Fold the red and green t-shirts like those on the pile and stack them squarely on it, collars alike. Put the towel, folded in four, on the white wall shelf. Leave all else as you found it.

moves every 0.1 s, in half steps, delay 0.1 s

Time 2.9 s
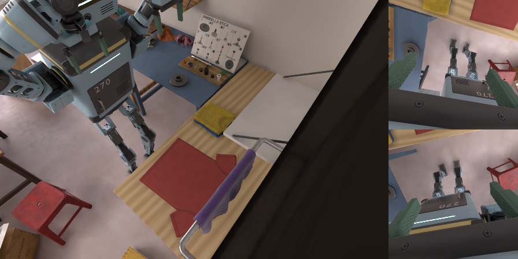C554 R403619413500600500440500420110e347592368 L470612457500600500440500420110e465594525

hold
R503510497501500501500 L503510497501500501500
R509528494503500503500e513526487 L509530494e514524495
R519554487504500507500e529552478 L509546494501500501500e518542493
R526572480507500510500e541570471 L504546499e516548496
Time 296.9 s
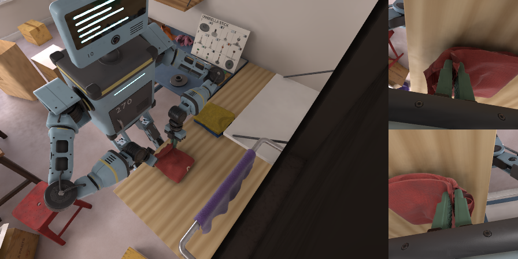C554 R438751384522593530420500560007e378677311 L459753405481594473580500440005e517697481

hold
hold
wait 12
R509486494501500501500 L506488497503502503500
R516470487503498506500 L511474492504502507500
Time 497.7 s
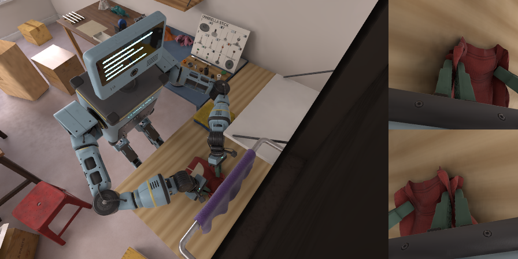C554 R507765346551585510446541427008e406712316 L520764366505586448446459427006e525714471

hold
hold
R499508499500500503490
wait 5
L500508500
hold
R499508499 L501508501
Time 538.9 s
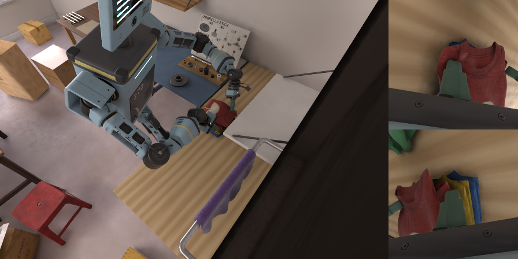C554 R522754436554582520449551431000e451699360 L546753468495581442449448432000e498692555

R490502487 L506502509
R490502487 L506502509
L504502504
R499500499
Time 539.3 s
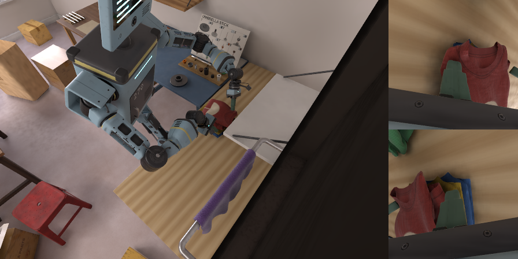C554 R520754433554582520448551431000e449699357 L548754469495581442449448431000e498691556

L500500500
R500500500
R499496501 L499496501
R491472503500496508500 L497472508507504501500e510476504
R484444504500492517500 L493444515517506503500
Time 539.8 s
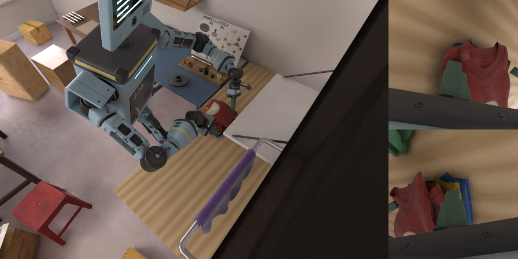C554 R520754433554582520448551431000e449698357 L548754470495581442449448431000e498691556

R480436511501490521500 L486436517521508507500
R474450520504490524500 L473450518522510512500
R470458527505490526500 L467458521522510512500
R467460532505490526500 L462460524522510512500
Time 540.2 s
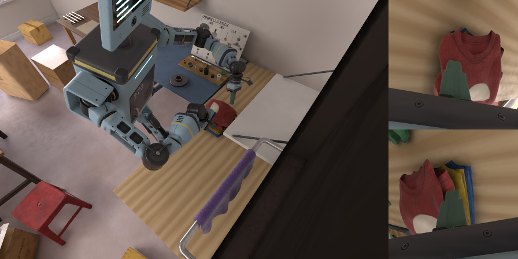C554 R515742435540588524446544428000e453690356 L544742473488588455447456428000e501683557

R464464535505490526500 L457464525522510512500
R464468535505490526500 L457468525522510512500
R464472535505490526500 L457472525522510514500
R464474535505492526500 L457472525522510514500
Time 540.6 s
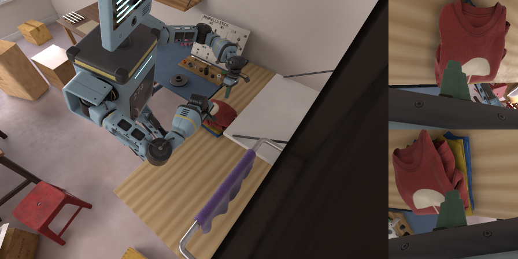C554 R508734442521593530444537426000e457686359 L535734479478593471445464425000e503678557

R461476535505492526500 L456476524521508513500
R461476535507492524500 L457478525521508513500
R460480536507492524500 L454480528524508513500
R463484534505494526500 L456480526522506512500
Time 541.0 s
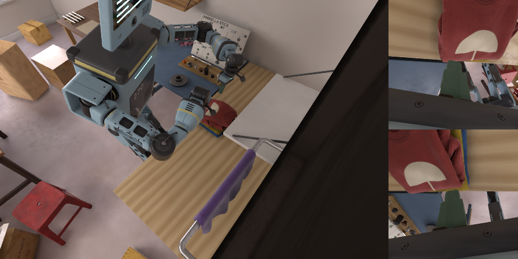C554 R500728449501594535443529423000e460684363 L526729484467594489443471423000e504675557

R476488524503496517500 L472488517514504509500
L490496507
hold
hold
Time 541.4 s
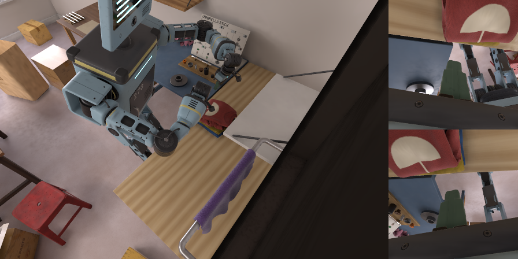C554 R494726454489592537442524422000e462684367 L520726488462592500442476422000e504673557

hold
hold
R517502489494504491540 L507498496497500497500
R536506476489506483540 L511496492493498496500
R543508472486506480540 L513496490490496493500
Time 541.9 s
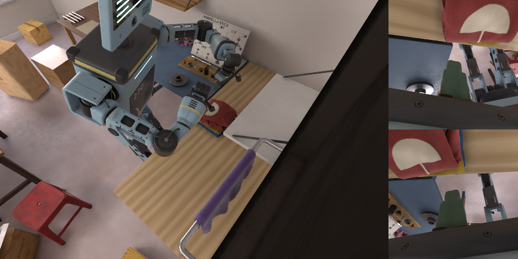C554 R496726453492593535442524422005e462684367 L520726488462593499442476422000e504673557

R544512474485506479531 L511498492492496491500
R547514477485506479500 L513498490492498491500
R548516478483506480500 L514498489493498493500
R547520477483506480500 L516498487492498494500e500492503
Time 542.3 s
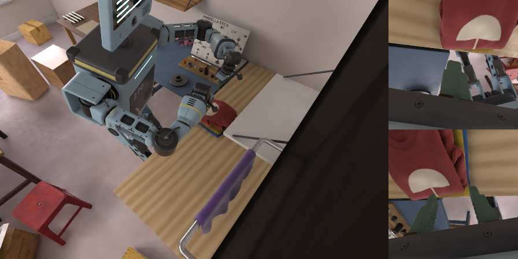C554 R505729448508596525442525422050e463681367 L523725486468594492442474423000e504673558

R548522478485506479510 L517498489490496493500
R550528479485508479500 L517500489487496490500
R551536481486508480500 L516502487487496490500
R554546484486506480500 L520500486486494489500
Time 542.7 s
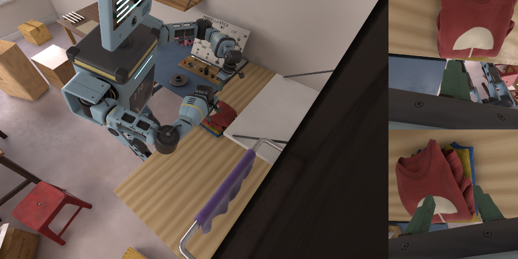C554 R516734443524596513442524422060e465679369 L526725483473595484442471423000e503672559

R553550485485506481500 L520498486486494489500
R533534490490504487500 L511500492
R511512497 L503500497497500497500
L499500499
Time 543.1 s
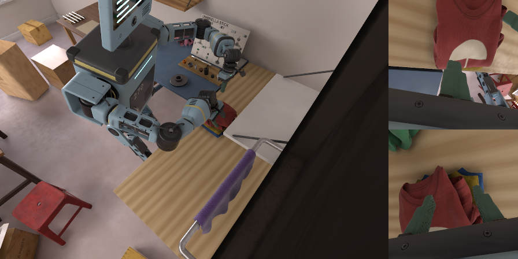C554 R526743440536593502442524422060e466682374 L530725481481595476443469424000e502673561

hold
hold
hold
R497502500497500503500
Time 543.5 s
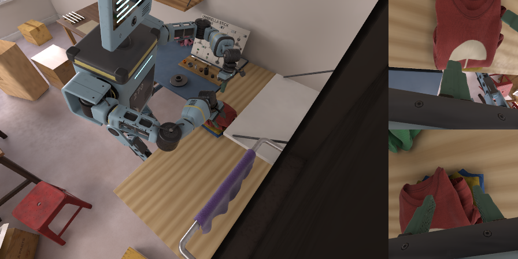C554 R526743440536593502442525423060e466682374 L530725481481595475443469424000e502673561

R497502500494500506500
R497504500496500507500
R497506500496500507500
R497510500493498507500
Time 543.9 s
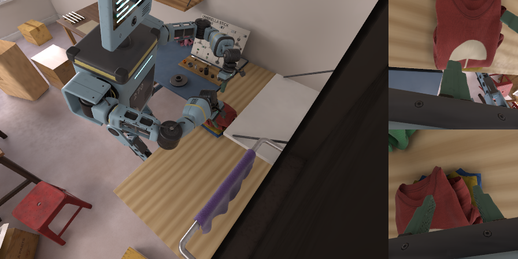C554 R526744440533595500441520422060e466682375 L530725481481595475443469424000e502673561

R497512500493498507500
R497512500494500506500
R497514500494500506500
R497516500496500507500
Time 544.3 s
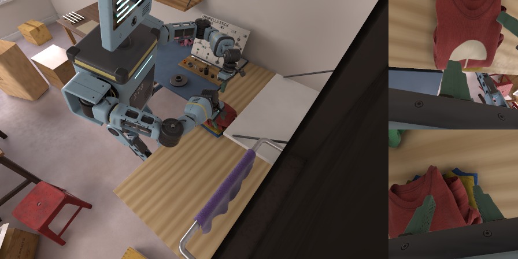C554 R525746440528596495441514421060e467682379 L530725481481595475443469424000e502673561

R497516500496500507500
R499516499494500506500
R500518500494500506500
R500524500494500506500
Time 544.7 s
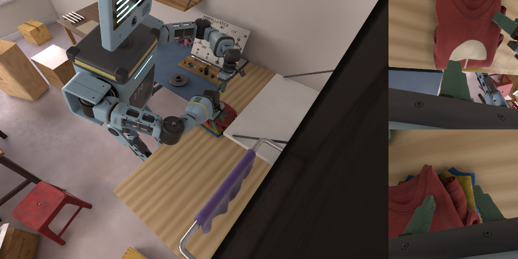C554 R525750440524597491440508420060e468682382 L530725481481595475443469424000e502673561

R500524500493500504500
R500516500
R500504500
hold
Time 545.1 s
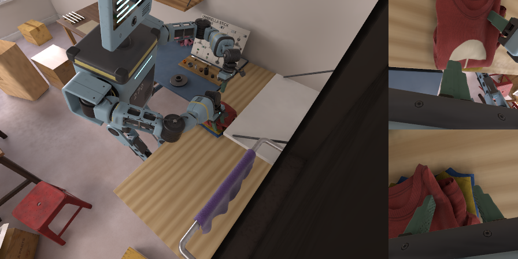C554 R525754440521597488440503420060e468684386 L530725481481595475443469424000e502673561

hold
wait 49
R499504499
R496508496
R493508493
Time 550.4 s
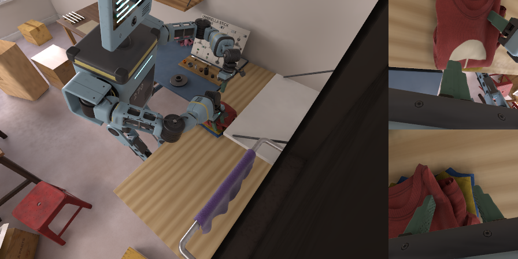C554 R525754440521597488440503420060e468684386 L530725481481595475443469424000e502673561

R490504493
R487504490
R486504489e493510484
R486504491
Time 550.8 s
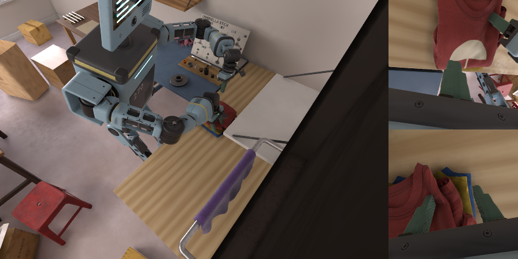C554 R523755439522597488440504420061e467684383 L530725481481595475443469424000e502673561

R486504491
R486504491
R486506491
R486506491
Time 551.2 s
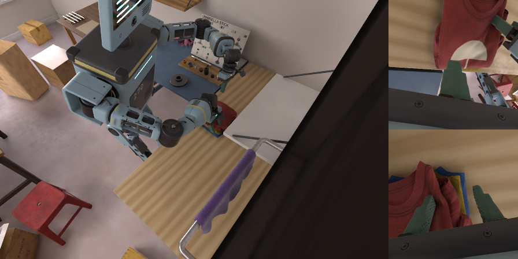C554 R521755437522597489440504420061e466686380 L530725481481595475443469424000e502673561

R487504490
R490504493
hold
hold
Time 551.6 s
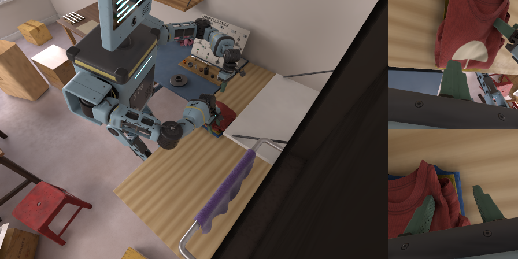C554 R518755436522597489440504420061e466686378 L530725481481595475443469424000e502673561

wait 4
R496474499501498501500 L510496499497498497520
R496444499504498499500 L521490496496496493540
R500428497504500493500 L537486495493494490540
R504428493504502487500 L548484492490494487534
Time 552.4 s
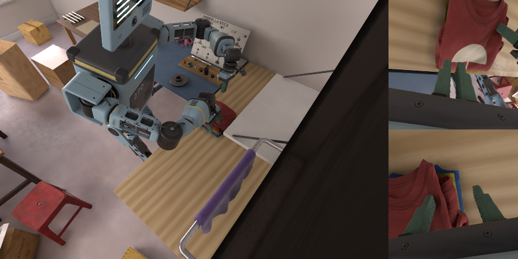C554 R518749436523597491441506420060e466683376 L532724480484595474443469424016e502673562

R510430487504502484500 L564484491487494484500
R516432485503502483500 L572482488487494481515
R520436480504502482500 L575482485489494483500
R523440480504502484500 L572482482489494483500
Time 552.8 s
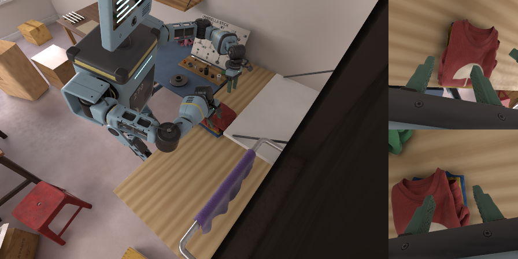C554 R520733434533594493441515421060e466676369 L545720478496594465443469424060e503672560

R530446476506502486500 L568484481490492482500
R537448472504502487500 L564484480492494483500
R546454467504502487500 L562486478492494483500
R547458465504502487500 L557488478492494483500
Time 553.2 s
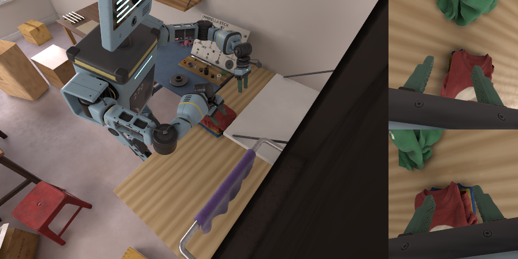C554 R526721428543590496442525423060e464670363 L560717474509591458443470423060e505673556

R531476478 L536494488494496489500
R510492493 L511498494
hold
L499500501
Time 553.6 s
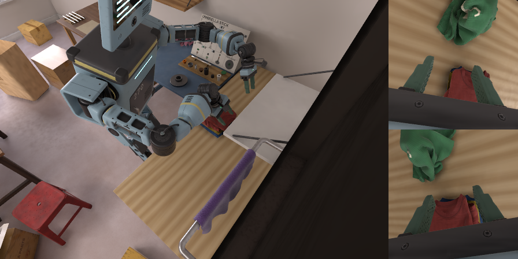C554 R533716424548588498443529424060e463668361 L568715471517588455443472423060e506673553

hold
L500500500
R500508500 L500508500
R499526501501500501500e506528494 L499528501501500501500e506524500
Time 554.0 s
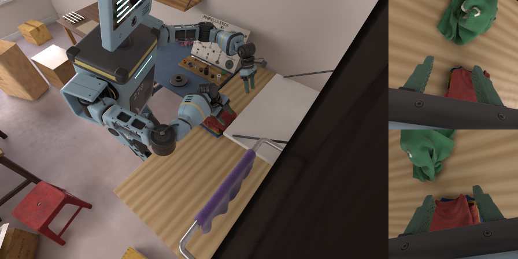C554 R533716424548588497443529424060e463668361 L568715471517588455443472423060e506673553

R499546501503500503500e513548490 L497548500503500503500e510552502
R499558499e517558489 L497560500e511570503
R503546500e516550490 L503548500e508564506
R500542500e514548492 L501540501e508556506
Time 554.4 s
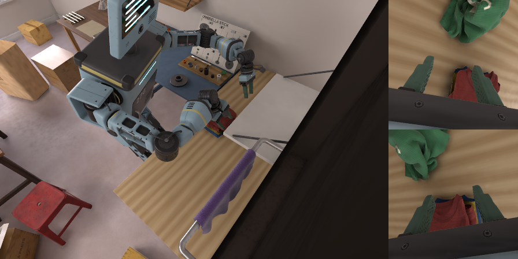C554 R533726424547588499442530424060e465677359 L568726471516589456443472423060e508683553

R500536500e513546493 L500534500e507554504
R501532499e513542493 L500532497e507552504
R500536500e511542494 L501534499e506552503
R500534500499500499500e510542496 L500534500499500499500e506552503
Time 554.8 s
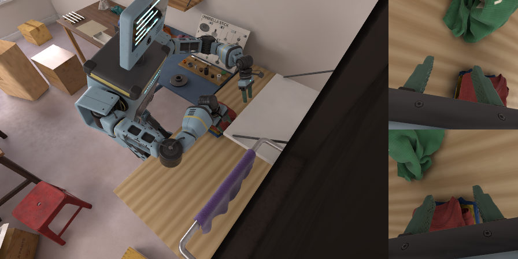C554 R533735424547588499442530424060e468687357 L568734471516588456443472423060e509695554

R501530499e510540496 L500530500e503550503
R501524499499500499500e509534494 L501524499e504546501
Re507520496 L501508499499500499500e506532500
R500500500 Le503514500
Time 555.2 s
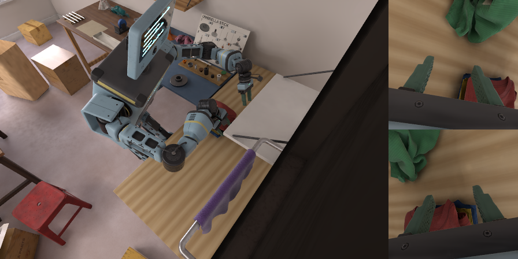C554 R533741424548588498443529424060e470696356 L568740471517588456443472423060e510706555

L501496501
L500502500
R500506500500500500500
hold
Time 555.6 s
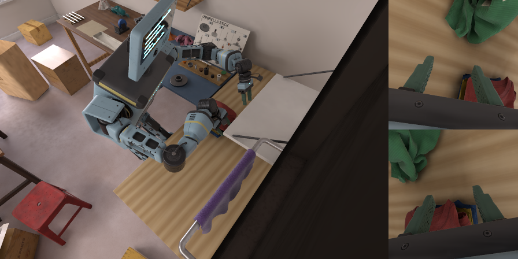C554 R533740424548588498443530424060e471696356 L568740471517588455443472423060e511707555

R503500497506504497500 L500500500
R509496494517512495500 L501496501500500497500
R511496492523516495500 L503494503499498496500
R513496490526518495500 L501494504497498497500
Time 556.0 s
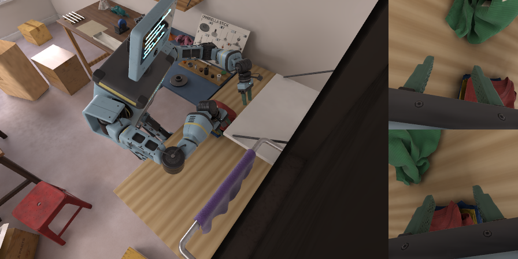C554 R534740423550586502439537430060e470698355 L568739471519587455442473423060e511707555

R513496490526518495500 L503494506497500497500
R513496490524518493500 L504492504497500497500
R513496487524518493500 L503492503497498497500
R513496490524518493500 L503492503499498496500
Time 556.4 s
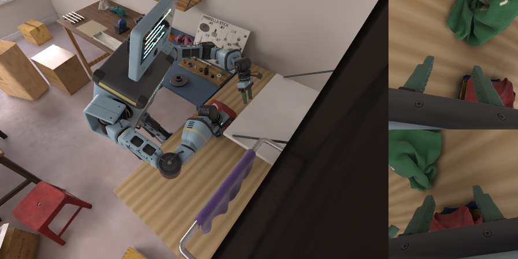C554 R537739421555583510433551447060e466702350 L569737472521586453443472423060e510707556

R513496490524518493500 L503492503499500496500
R514496492524518493500 L503492503497500497500
R514498489524518493500 L503492503497498497500
R516496487524518493500 L503492503
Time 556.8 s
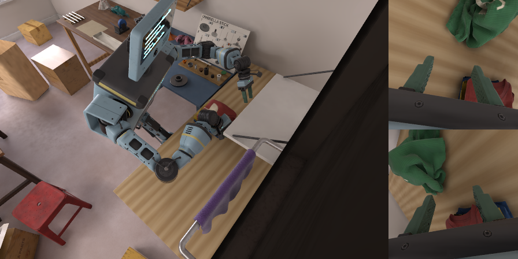C554 R540738419560578518429562467060e462706347 L569735473523585452442472423060e509706558

R514496489526518495500 L503492503497500497500
R516496487524518493495 L503492503497500497500
R516500487524518493500 L501494504499498496500
R516498487526518495500 L501492504499498496500
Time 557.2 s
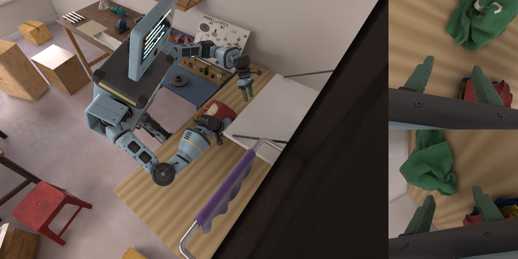C554 R543737416566571523429570489055e459711345 L570734473526583451442472423060e509706559

R516498487525516497500 L501492501497500497500
R516498490525514500500 L501490501497500497500
R516500490528514503500 L503492503497498497500
R517500492528514503500 L503492503497498497500
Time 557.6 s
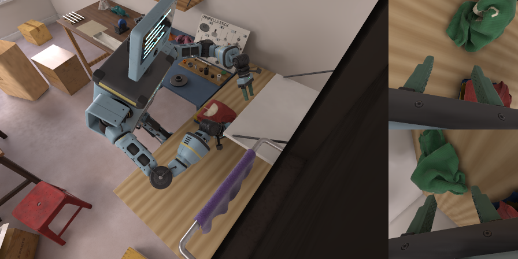C554 R546736414570566528430570511055e455716344 L570732474528582450442473423060e508706560

R517500492527512505500 L501492501
R518498493527512505500 L500492503497500497500
R520500492528514503500 L501490504
R520500495528514503500 L503492503499498496500
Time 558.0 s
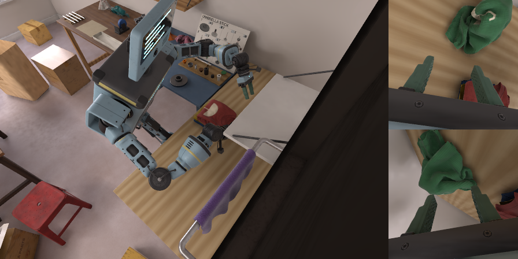C554 R551736412571562535429563532055e454719345 L570730475530580448442472423060e507705561

R521498493528512503500 L503490500499498496500
R523500492528512503500 L501490501497498497500
R526498492527514502500 L503488503497500497500
R527500493527514505500 L501490504497500497500
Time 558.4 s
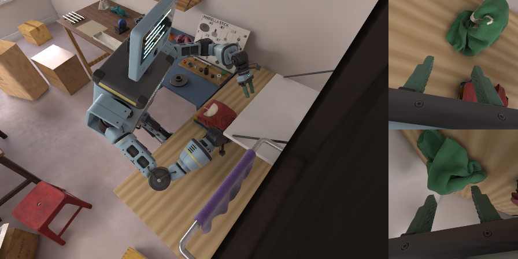C554 R555736410573556540432552552055e453723346 L571728475533579448443473423060e507705562

R531498492527512505500 L501490504497498497500
R533498490527512505500 L503490503497498497500
R541498493527512507500 L503486503499500496500
R551498498527510510500 L503486503497498494500
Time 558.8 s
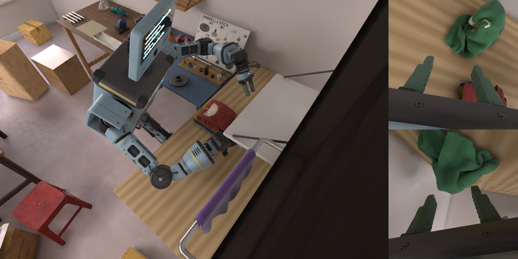C554 R562735408575550544436537567055e454725349 L571725476535577446442473423060e506704564

R564498502525510512500 L504486504496498496500
R571498504527510513500 L504486504496498496500
R555496505520506509500 L503486503
R524500502508502503500
